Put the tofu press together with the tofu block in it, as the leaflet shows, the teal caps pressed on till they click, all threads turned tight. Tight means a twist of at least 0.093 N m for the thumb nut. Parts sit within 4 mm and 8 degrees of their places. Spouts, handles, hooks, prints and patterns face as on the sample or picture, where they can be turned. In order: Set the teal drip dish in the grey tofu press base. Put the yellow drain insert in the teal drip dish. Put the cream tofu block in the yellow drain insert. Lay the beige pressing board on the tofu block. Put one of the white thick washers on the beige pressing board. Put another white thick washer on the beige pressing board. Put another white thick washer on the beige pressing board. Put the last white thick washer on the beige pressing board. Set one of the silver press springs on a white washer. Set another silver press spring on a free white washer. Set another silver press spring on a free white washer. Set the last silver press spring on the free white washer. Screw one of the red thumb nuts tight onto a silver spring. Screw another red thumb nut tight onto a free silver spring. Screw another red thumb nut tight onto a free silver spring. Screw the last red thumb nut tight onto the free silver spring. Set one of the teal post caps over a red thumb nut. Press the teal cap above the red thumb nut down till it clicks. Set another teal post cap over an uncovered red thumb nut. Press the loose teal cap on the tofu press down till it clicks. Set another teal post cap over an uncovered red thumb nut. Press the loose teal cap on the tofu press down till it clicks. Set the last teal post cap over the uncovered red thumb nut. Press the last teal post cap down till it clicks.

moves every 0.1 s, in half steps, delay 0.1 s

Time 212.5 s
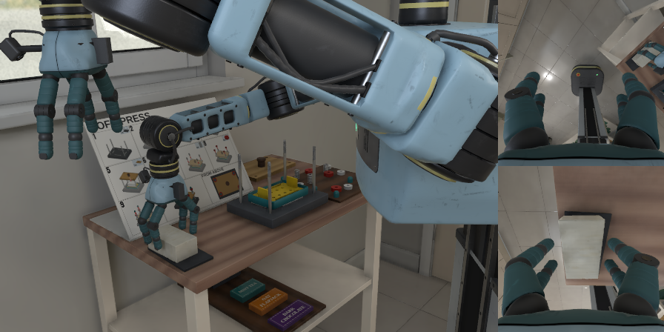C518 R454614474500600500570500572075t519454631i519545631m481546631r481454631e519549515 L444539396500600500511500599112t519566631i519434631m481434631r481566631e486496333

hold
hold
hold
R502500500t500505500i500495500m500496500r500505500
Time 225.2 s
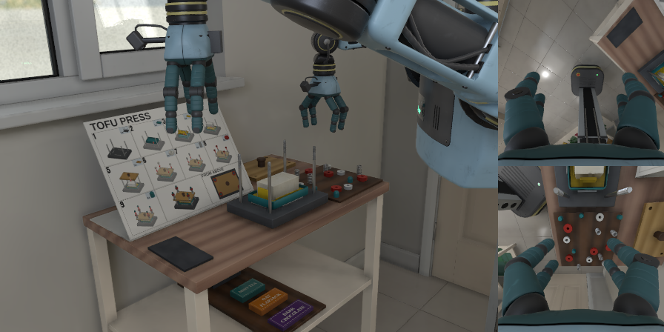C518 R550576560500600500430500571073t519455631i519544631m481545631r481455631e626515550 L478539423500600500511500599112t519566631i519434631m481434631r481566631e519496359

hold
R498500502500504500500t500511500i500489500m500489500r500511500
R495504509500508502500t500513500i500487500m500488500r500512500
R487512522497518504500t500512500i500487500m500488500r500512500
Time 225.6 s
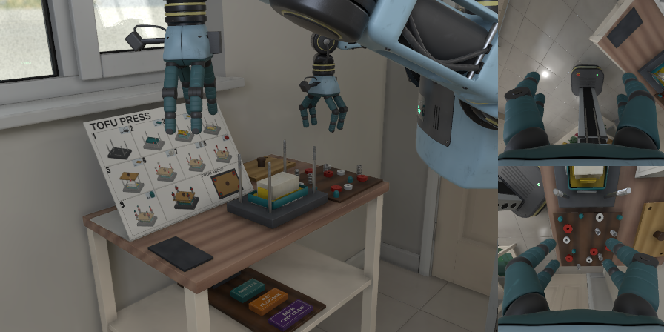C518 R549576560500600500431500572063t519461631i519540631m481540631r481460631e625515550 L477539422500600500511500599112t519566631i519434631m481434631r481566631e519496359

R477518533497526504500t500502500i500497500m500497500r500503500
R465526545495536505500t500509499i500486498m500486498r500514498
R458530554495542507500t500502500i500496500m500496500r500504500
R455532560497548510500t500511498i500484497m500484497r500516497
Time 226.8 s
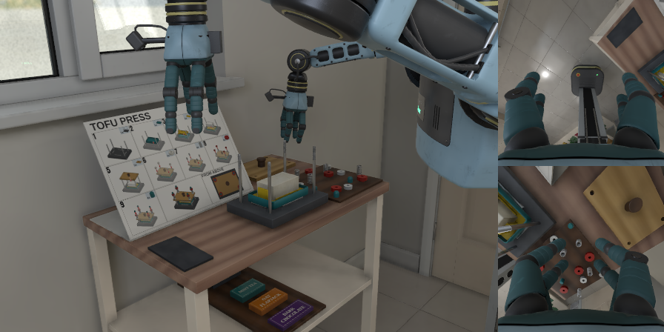C518 R529591586487599498493501600040t519471631i519528631m481528631r481472631e607521558 L478539423500600500511500599112t519566631i519434631m481434631r481566631e519496359

R453534562502550512500
R453534562504550511500
R453534562504550511500
R453534562504550511500
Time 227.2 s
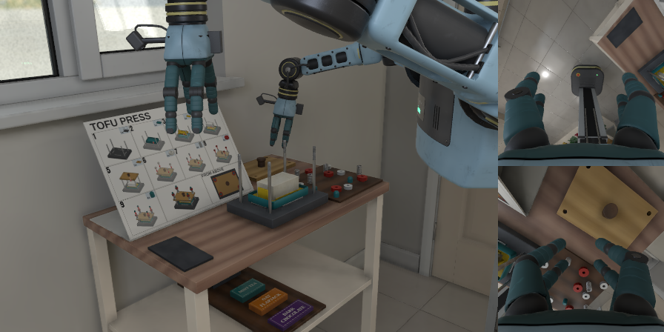C518 R521597597481598503521501598040t519471631i519528631m481528631r481472631e599525560 L478539423500600500511500599112t519566631i519434631m481434631r481566631e519496359

R453534562506550511500
R451532561507550509500
R451532561507550509500
R455530556507546509500
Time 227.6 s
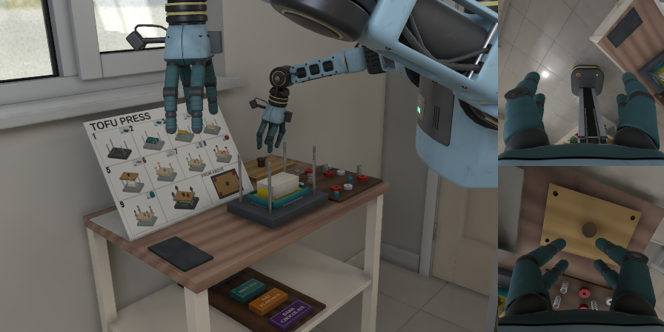C518 R513603607478597511547501588040t519471631i519528631m481528631r481472631e589530560 L478539423500600500511500599112t519566631i519434631m481434631r481566631e519496359

R461526549507540507500
R471518534507530505500
R480510523505522505500
hold
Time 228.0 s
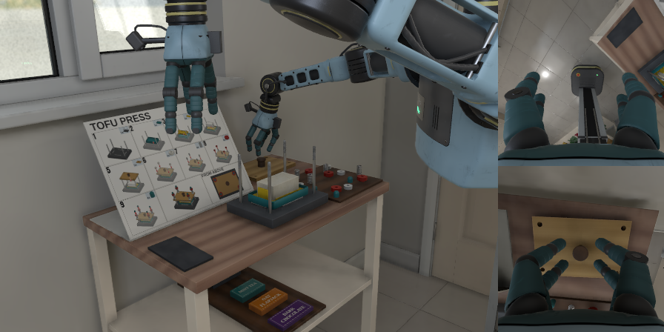C518 R506607615478596518565500576040t519471631i519528631m481528631r481472631e577535558 L477539423500600500511500599112t519566631i519434631m481434631r481566631e519496359

R497500506
hold
hold
hold
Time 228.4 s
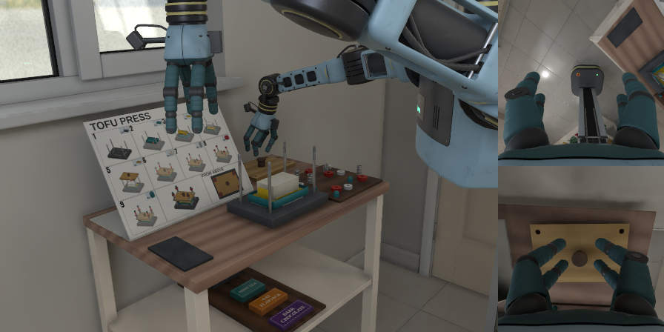C518 R505608617478595520567500574040t519471631i519528631m481528631r481472631e574537557 L478539423500600500511500599112t519566631i519434631m481434631r481566631e519496359

R503498496
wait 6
R503496496
hold
hold
hold
R499506496
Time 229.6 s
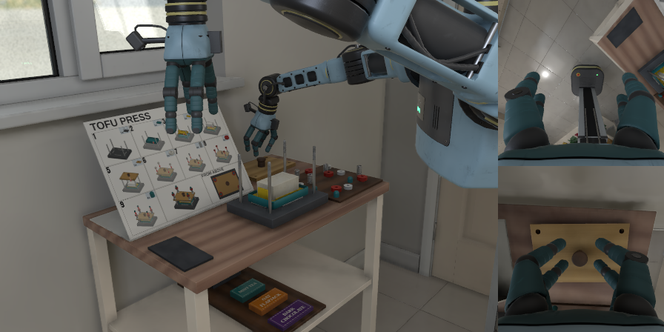C518 R506607616478595520567500574040t519471631i519528631m481528631r481472631e575536557 L478539423500600500511500599112t519566631i519434631m481434631r481566631e519496359

R497516493
R497532493
R499542494
R501542496
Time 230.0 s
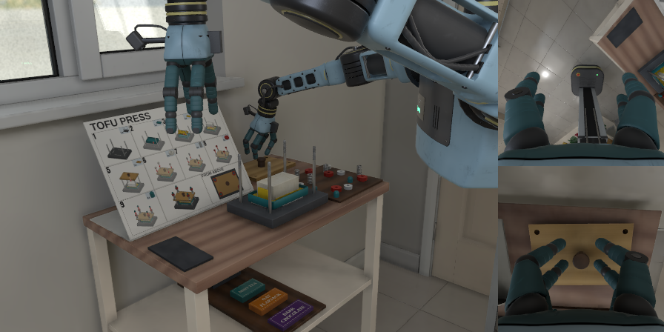C518 R505611616478595520567500574040t519471631i519528631m481528631r481472631e574538556 L478539423500600500511500599112t519566631i519434631m481434631r481566631e519496359

R501532496
R501518496
hold
hold
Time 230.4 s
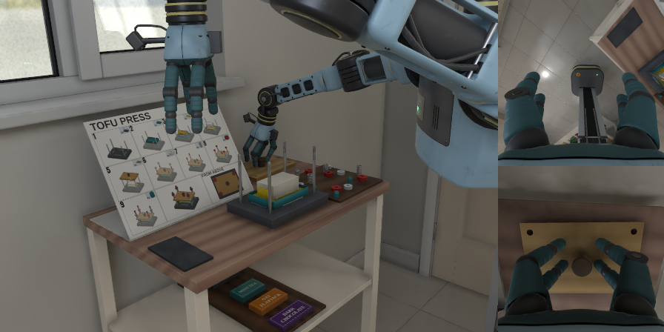C518 R505616616478595520567500574040t519471631i519528631m481528631r481472631e571540555 L478539423500600500511500599112t519566631i519434631m481434631r481566631e519496359

Rt500505500i500495500m500495500r500505500
R502498498
Rt500505500i500495500m500495500r500505500
Rt500505500i500495500m500495500r500505500
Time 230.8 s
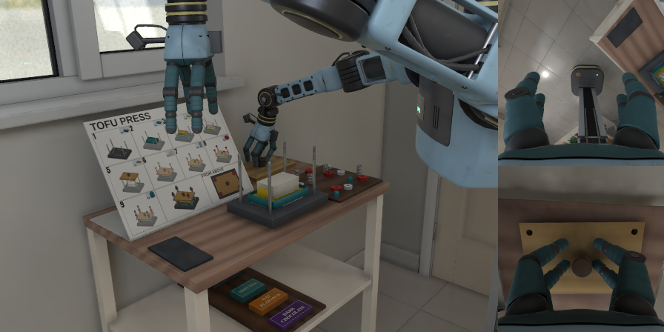C518 R505616616478595520567500574032t519476631i519524631m481524631r481475631e571541555 L478539423500600500511500599112t519566631i519434631m481434631r481566631e519496359

R503498496t500505500i500495500m500495500r500505500
Rt500505500i500495500m500495500r500505500
Rt500505500i500495500m500495500r500505500
Rt500505500i500495500m500501500r500505500
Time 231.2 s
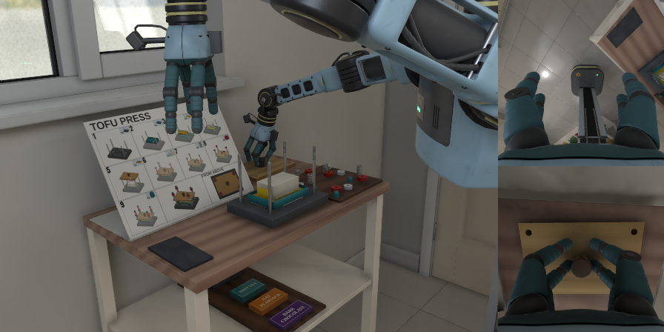C518 R505617616478595520567500574021t519481631i519519631m481520631r481481631e571541555 L478539423500600500511500599112t519566631i519434631m481434631r481566631e519496359

Rt500505500i500495500m500501500r500499500
Rt500505500i500495500r500499500
Rt500505500i500495500
Rt500505500i500495500
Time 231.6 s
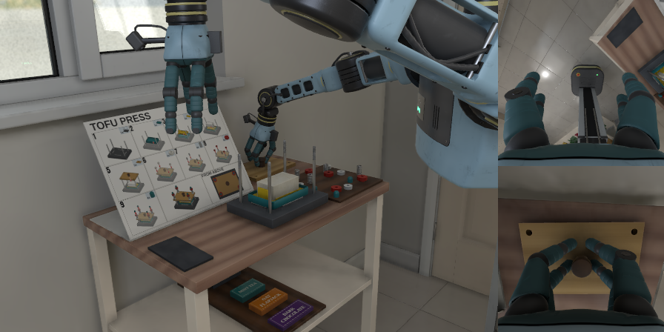C518 R505617616478595520567500574009t519488631i519513631m481521631r481481631e571541555 L478539423500600500511500599112t519566631i519434631m481434631r481566631e519496359

Rt500505500i500495500
Rt500505500i500495500
Rt500505500i500495500
Rt500502498i500496498m500494498r500506498
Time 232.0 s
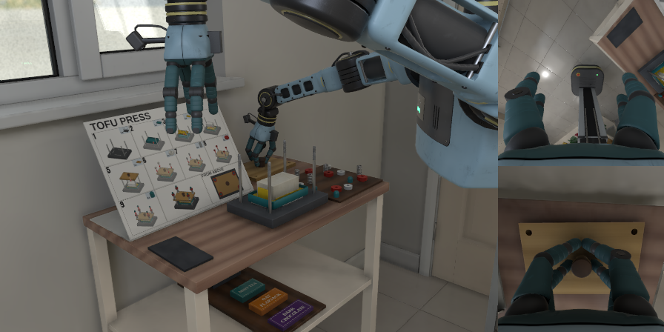C518 R505617616478595520567500574000t519493631i519508631m481521631r481481631e571541555 L478539423500600500511500599112t519566631i519434631m481434631r481566631e519496359

Rt500507496i500488494m500485495r500515495
Rt500503498i500494497m500492498r500508498
hold
hold
Ri500496498
hold
Rt500502499
hold
hold
hold
hold
Ri500496498
hold
hold
hold
hold
hold
hold
Rt500502499i500497498
hold
hold
hold
Ri500496499
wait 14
R503488496
R503476496
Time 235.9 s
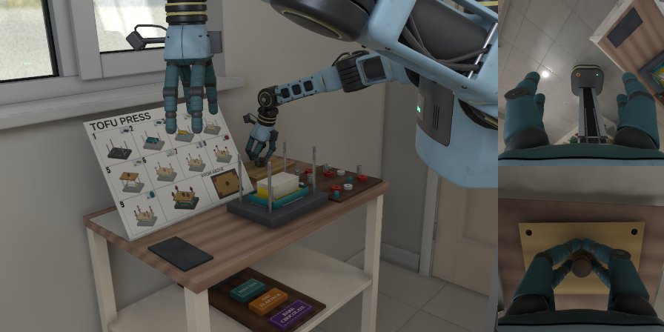C518 R505617616478595520567500574000t519494630i519507631m481519631r481482631e571541555 L478539423500600500511500599112t519566631i519434631m481434631r481566631e519496359

R505452491
R511430481500502500500t500501499
R520412462 L505498497
R526398445500502500500
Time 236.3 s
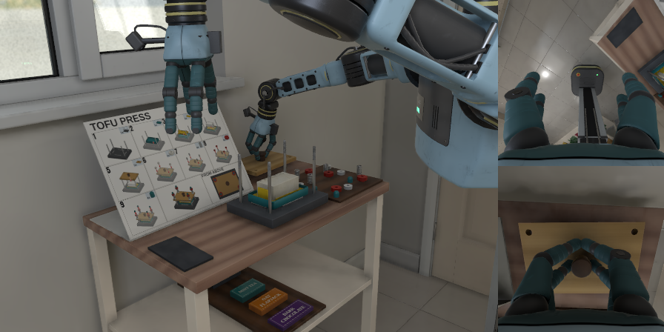C518 R505609614478595520568500574000t519494630i519507630m481519631r481482631e575538557 L477539423500600500511500599112t519566631i519434631m481434631r481566631e519496359

R534392430
R538390423
R540392419498502500500
R538394417
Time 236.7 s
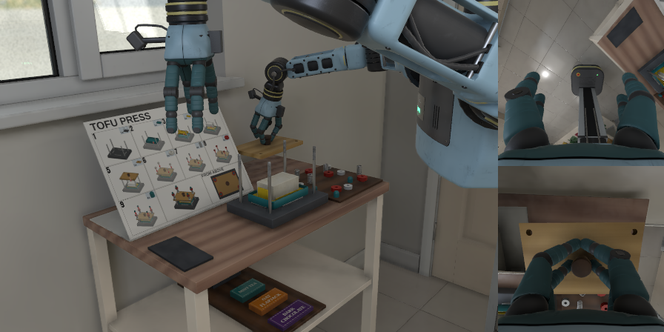C518 R510593604478595521568500573000t519493630i519507630m481519631r481482631e589529560 L478539423500600500511500599112t519566631i519434631m481434631r481566631e519496359

R539396415
R537398412498502498500e555482496
R536402406e550490493
R531412399
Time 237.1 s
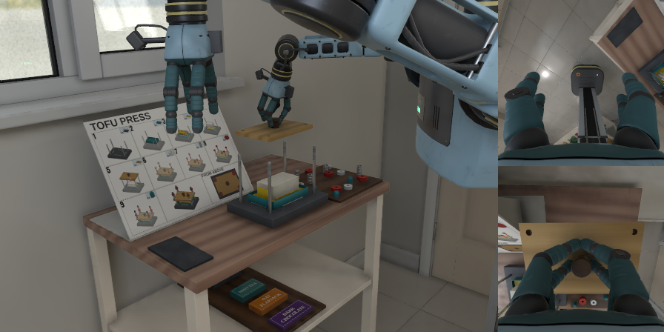C518 R516577591478595521569500572000t519493630i519507630m481519631r481482631e601524559 L478539423500600500511500599112t519566631i519434631m481434631r481566631e519496359

R522434388498502500500
R514456377
R505478367498502500500
R502492363498502498500
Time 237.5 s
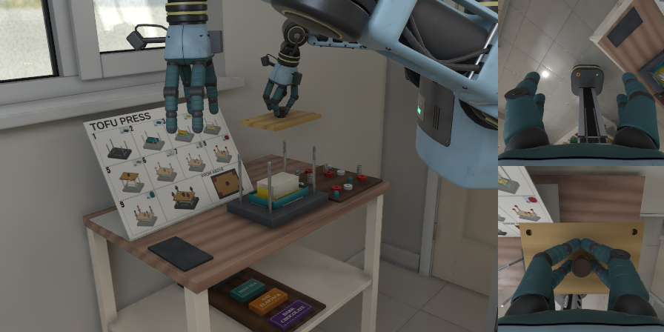C518 R519566573478595521570500572000t519493630i519507630m481519631r481482631e607522558 L478539423500600500511500599112t519566631i519434631m481434631r481566631e519496359

R498502362498502498500
R498506362
R498510364498502500500
R497514366t500502499
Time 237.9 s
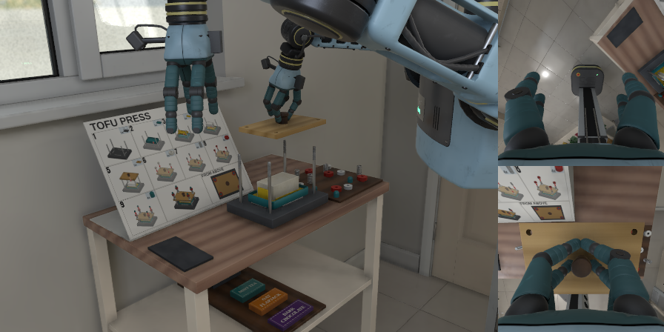C518 R518567551479595522571500571000t519493630i519507630m481519631r481482631e605523559 L478539423500600500511500599112t519566631i519434631m481434631r481566631e519496359

R497520380498502500500
R498524403
R500524433
R502522462
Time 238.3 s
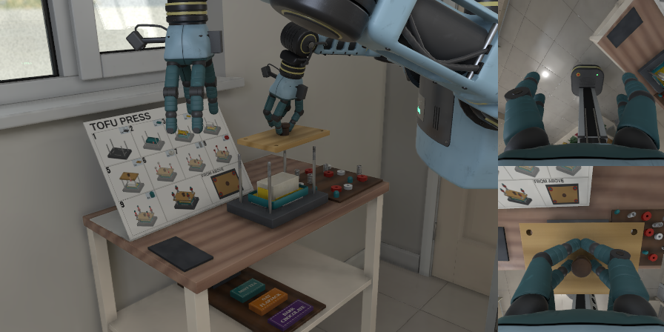C518 R518570533479595522572500570000t519493630i519507630m481519631r481482631e596525560 L478539423500600500511500599112t519566631i519434631m481434631r481566631e519496359

R503516482
R501510492
R501504494
R501502496
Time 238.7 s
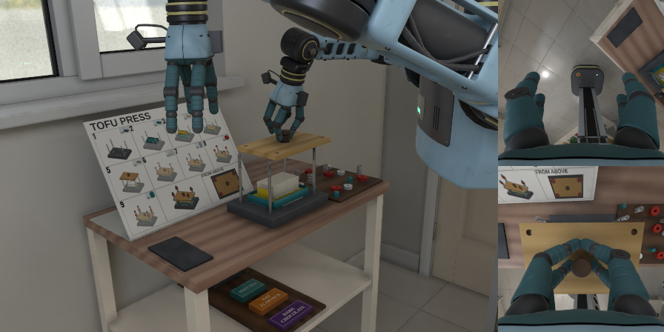C518 R518573530479596521572500570000t519493630i519507630m481519631r481482631e593526560 L478539423500600500511500599112t519566631i519434631m481434631r481566631e519496359

hold
hold
hold
hold
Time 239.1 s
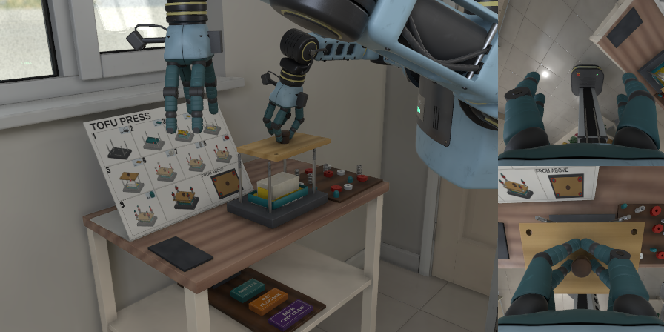C518 R517574530479596521571500570000t519493630i519507630m481519631r481482631e593526560 L478539423500600500511500599112t519566631i519434631m481434631r481566631e519496359

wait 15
Rt500503499
Rt500503499
Rt500503500
hold
hold
Rt500502499
hold
R499498504
R492498511
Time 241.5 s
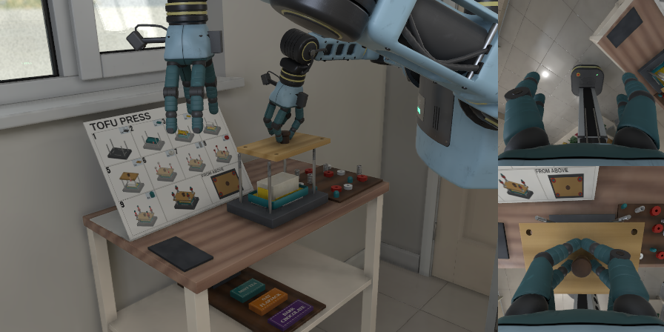C518 R517574530479596521571500570000t519494631i519507631m481519631r481482631e593526560 L478539423500600500511500599112t519566631i519434631m481434631r481566631e519496359

R485500520
R480502527
R482504526
R487508516
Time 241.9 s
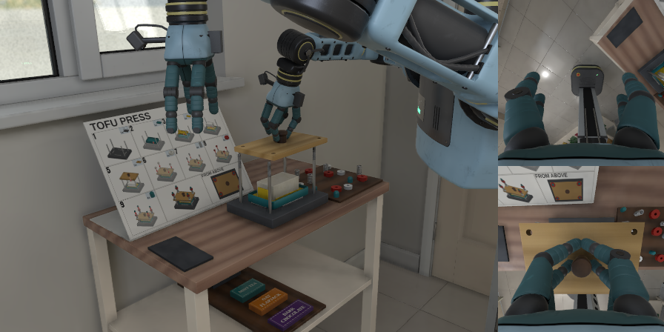C518 R515574533479596521572500570000t519494630i519507631m481519631r481482631e593526560 L478539423500600500511500599112t519566631i519434631m481434631r481566631e519496359

R495510507
R500510500
R500510498
R502512498
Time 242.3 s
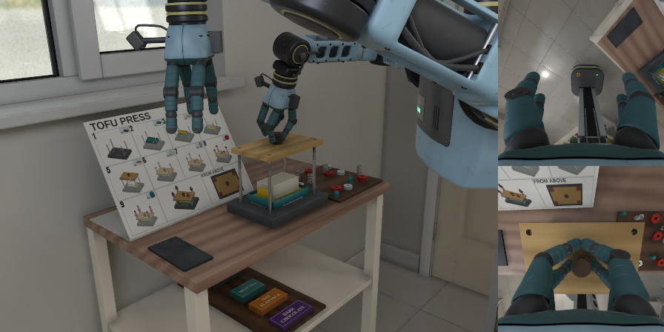C518 R514576536480596521572500570000t519494630i519507631m481519631r481482631e592526560 L478539423500600500511500599112t519566631i519434631m481434631r481566631e519496359

R502522498
R502532498
R503536496
R503532496
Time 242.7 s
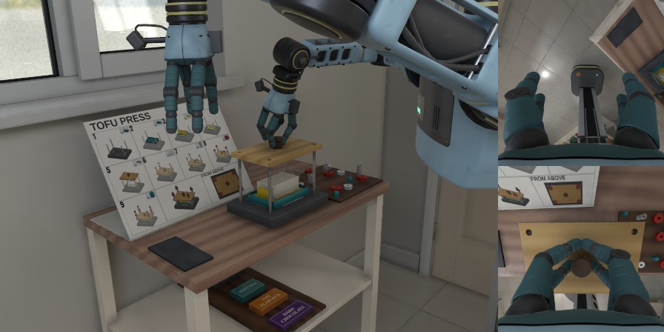C518 R513579536479596521572500570000t519494630i519507631m481519631r481482631e593526560 L478539423500600500511500599112t519566631i519434631m481434631r481566631e519496359

R503524496
hold
Ri500497498
hold
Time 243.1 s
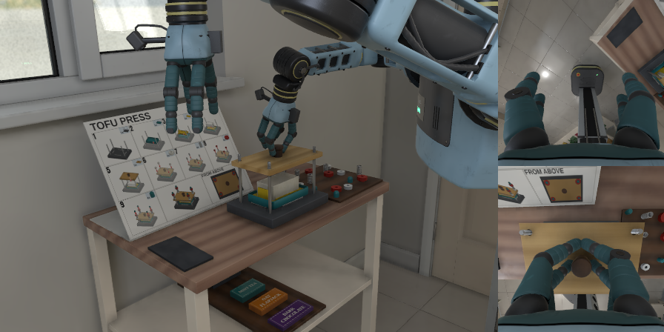C518 R513584536479596521572500570000t519494630i519507631m481519631r481482631e592527560 L478539423500600500511500599112t519566631i519434631m481434631r481566631e519496359

R502498498
hold
Rt500501499
hold
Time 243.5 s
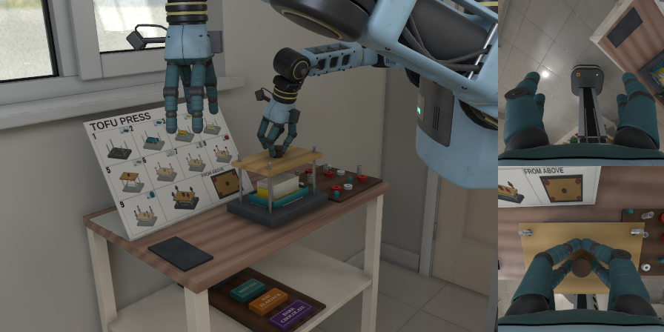C518 R513584536479596521571500570000t519494630i519507630m481519631r481482631e592527560 L478539423500600500511500599112t519566631i519434631m481434631r481566631e519496359

hold
hold
hold
Rt500502500
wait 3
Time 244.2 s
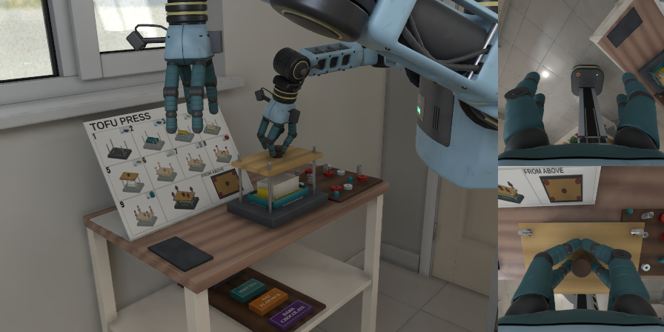C518 R513584536479596521571500570000t519494630i519507630m481519631r481482631e592527560 L478539423500600500511500599112t519566631i519434631m481434631r481566631e519496359

Rt500502499
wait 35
R501506496
R501514496
R501530496
R502540498
R502546498
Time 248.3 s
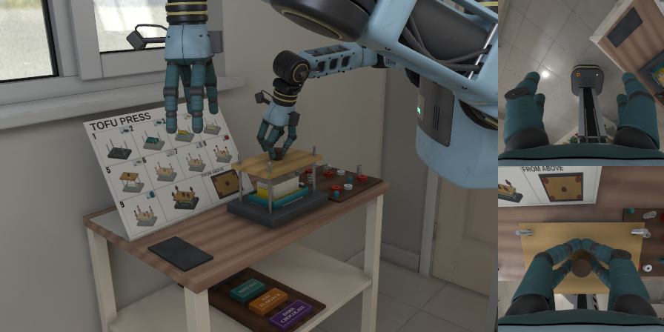C518 R513587535479596521571500570000t519494630i519507630m481519631r481482631e592528560 L478539423500600500511500599112t519566631i519434631m481434631r481566631e519496359

R502544498
R502534498
R502522498
R502512498
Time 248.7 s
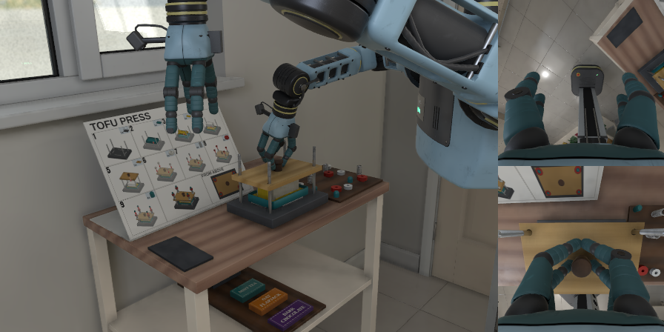C518 R513594536479596521572500570000t519494630i519507630m481519631r481482631e591529560 L478539423500600500511500599112t519566631i519434631m481434631r481566631e519496359

Rt500501499i500497499r500506498
Rt500495500i500503500m500497499r500503499
Rt500485501i500514501m500503500r500496500
Rt500479501i500521501m500508500r500491500
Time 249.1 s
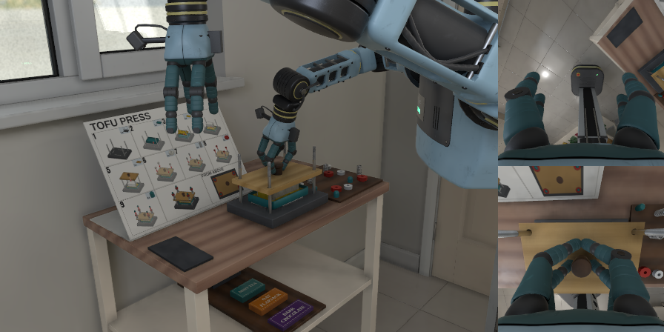C518 R513596536479596521572500570000t519493630i519508630m481519631r481482631e591529560 L478539423500600500511500599112t519566631i519434631m481434631r481566631e519496359

Rt500483501m500508500r500491500
hold
Rt500497500
Rm500501500
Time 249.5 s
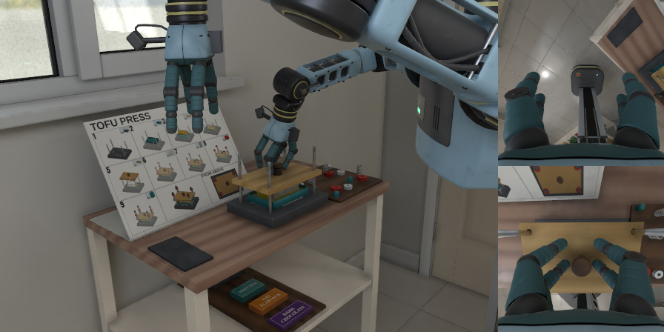C518 R513596536479596521571500570038t519473631i519527631m481527631r481474631e591529560 L478539423500600500511500599112t519566631i519434631m481434631r481566631e519496359

hold
Rt500501500i500499500
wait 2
R503488496
R502476498
R504452499502498502500
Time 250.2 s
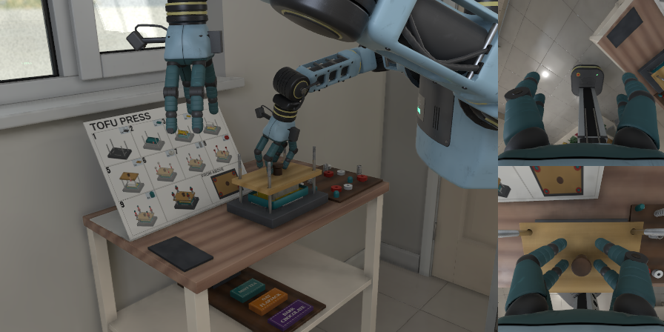C518 R513595535479596521571500570039t519473631i519527631m481528631r481472631e591529560 L478539423500600500511500599112t519566631i519434631m481434631r481566631e519496359

R510432503504494503500t500501500i500499500m500499500r500502500
R529422524507486507500t500505498i500493498m500492498r500508498
R552422548510476512500t500501500i500499500m500499500r500501500e604464491
R574436572512470514500i500499500m500499500r500501500e645452473
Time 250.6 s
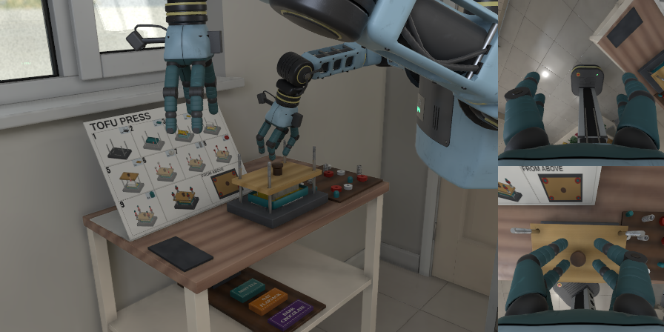C518 R515585538476595522568500573033t519475630i519524630m481524631r481476631e595526560 L478539423500600500511500599112t519566631i519434631m481434631r481566631e519496359

R589452582512466516500t500499501r500498501e669458452
R596476589512466516500r500499500
R596496591512466518500
R594522591511466520500
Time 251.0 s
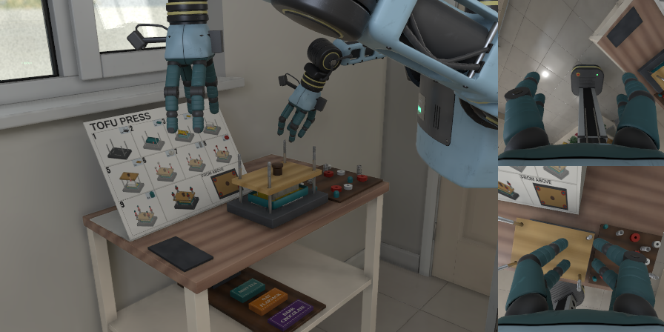C518 R529578551463590522553500585034t519474631i519525631m481525631r481475631e620519553 L478539423500600500511500599112t519566631i519434631m481434631r481566631e519496359

R592542588511466520500
R589558586511464520500e584490423
R589568584509464522500e562506438
R587572583509466522500e552532451
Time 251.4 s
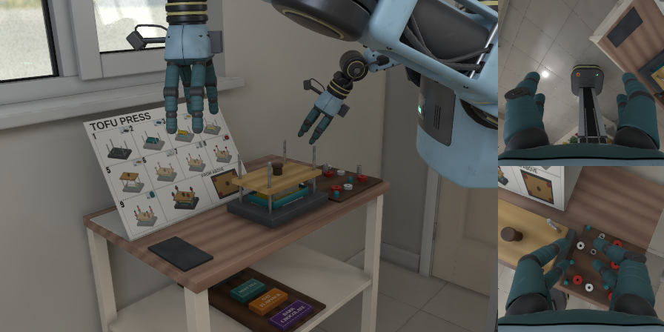C518 R543585565450585518535501594034t519475631i519525631m481525631r481475631e640514539 L478539423500600500511500599112t519566631i519434631m481434631r481566631e519496359

R587572585509466522500
R587574585509466522500e533588468
R583574581507466521500e520610475
R574568572505468519500
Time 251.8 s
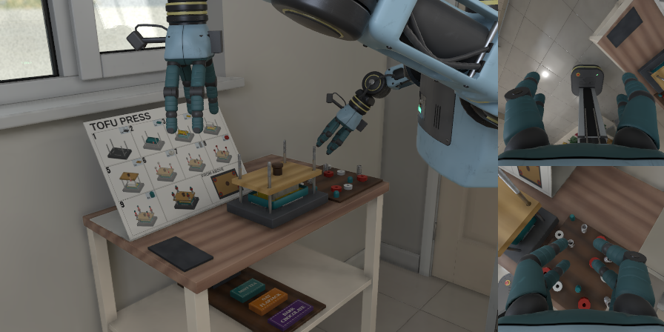C518 R556597579437577510517501598034t519475631i519525631m481525631r481475631e647523532 L478539423500600500511500599112t519566631i519434631m481434631r481566631e519496359

R562558560504470517500
R546544543502478512500
R530528529503484508500
R518516515501492504500
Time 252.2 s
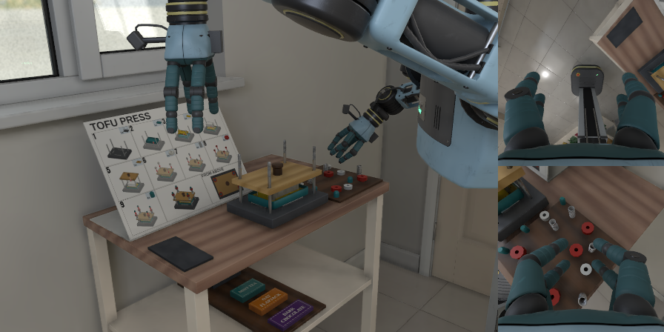C518 R566606589429571501502501600034t519475631i519525631m481525631r481475631e647540530 L478539423500600500511500599112t519566631i519434631m481434631r481566631e519496359

hold
hold
hold
hold
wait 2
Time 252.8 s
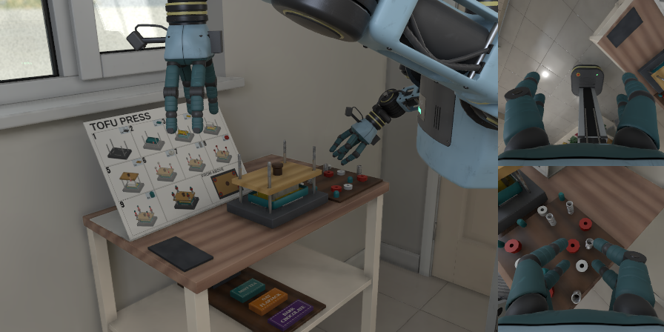C518 R567608590428570500500500600034t519475631i519525631m481525631r481475631e646543530 L478539423500600500511500599112t519566631i519434631m481434631r481566631e519496359

R500508498
R500518500
R500536500
R500546500
R500544498
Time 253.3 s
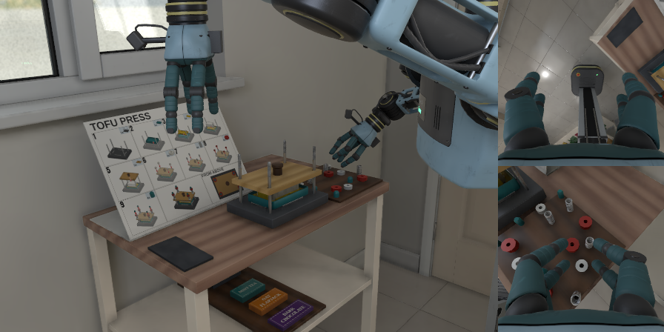C518 R567610590428570500500500600034t519475631i519525631m481525631r481475631e646544531 L478539423500600500511500599112t519566631i519434631m481434631r481566631e519496359

R500534498
R502520498
hold
hold
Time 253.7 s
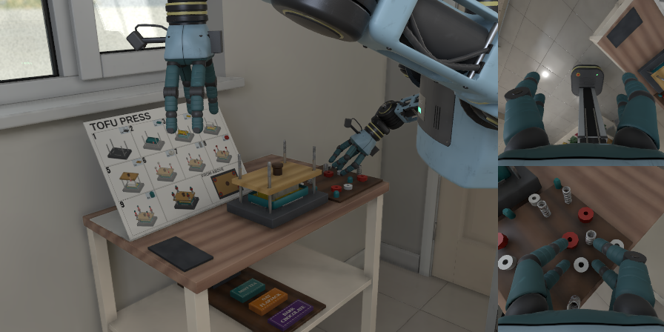C518 R567617590428570500500500600034t519475631i519525631m481525631r481475631e644547531 L478539423500600500511500599112t519566631i519434631m481434631r481566631e519496359

R502502498m500501500
hold
hold
R502500498t500506499i500496500m500496500r500504500
R502498498
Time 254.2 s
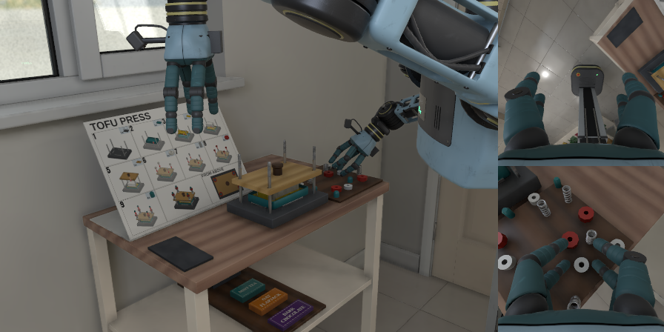C518 R567617590428570500500500600034t519475631i519525631m481525631r481475631e644547531 L478539423500600500511500599112t519566631i519434631m481434631r481566631e519496359

Rt500505500i500496500
Rt500504500i500496500m500496500r500505500
Rt500504500i500496500m500496500
Rt500505500i500496500m500496500r500504500
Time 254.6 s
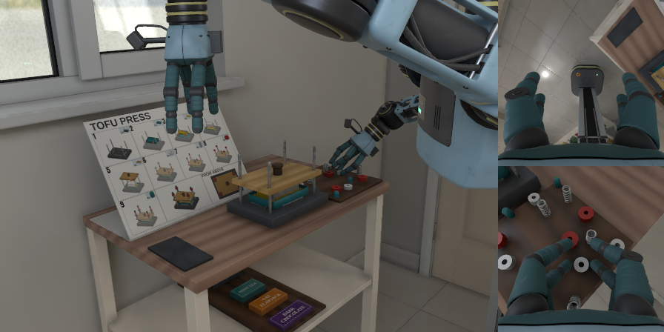C518 R567617590429570500500500600022t519482631i519520631m481522631r481479631e644547531 L478539423500600500511500599112t519566631i519434631m481434631r481566631e519496360

Rt500504500i500496500m500495500r500505500
Rt500504500i500496500
Rt500504500i500496500m500495500r500505500
Rt500504500i500496500m500501500r500499500
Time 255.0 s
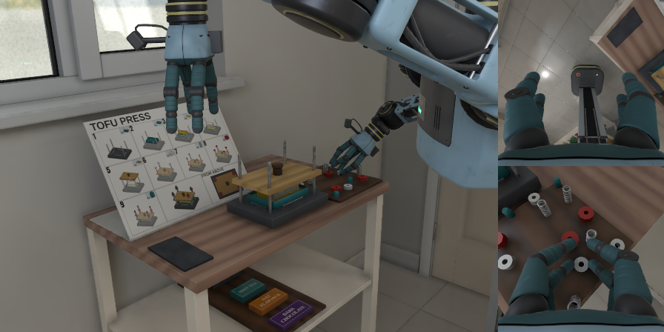C518 R567617590428570500500500600012t519487631i519515631m481519631r481482631e644547531 L478539423500600500511500599112t519566631i519434631m481434631r481566631e519496359

Rt500504501i500496501m500501500r500499500
Rt500504500i500496500
Rt500505500i500495500
Rt500505500i500495500
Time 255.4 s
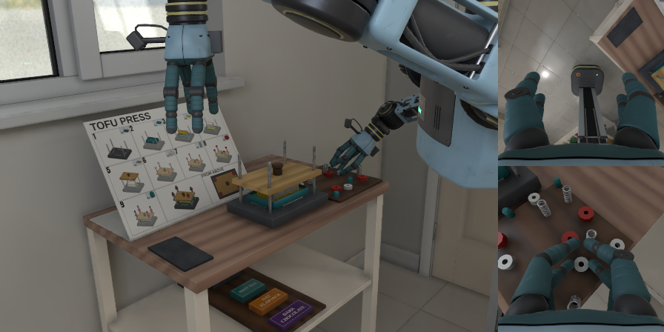C518 R567617590429570500500500600003t519492631i519511631m481519631r481482631e644547531 L478539423500600500511500599112t519566631i519434631m481434631r481566631e519496359

Ri500495500
R500498498t500501500i500499500m500498500r500502500
R500490498t500503498i500494497m500493498r500507498
R500478498i500495497m500494498r500506498
R497454495500496502500
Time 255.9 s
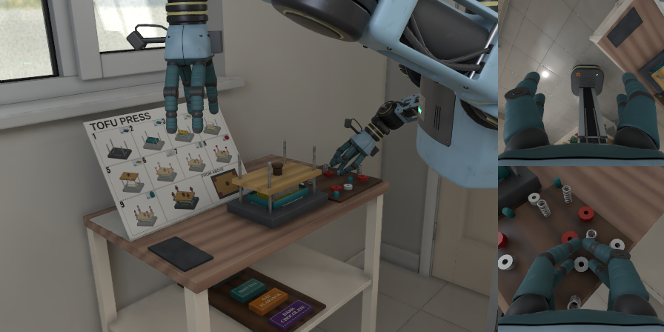C518 R567617590429570500500500600000t519495631i519508631m481518631r481482631e644547531 L478539423500600500511500599112t519566631i519434631m481434631r481566631e519496359

R490434488500494502500i500496498
R470420473500488500500
R448412456500482500500
R429412443500478500500
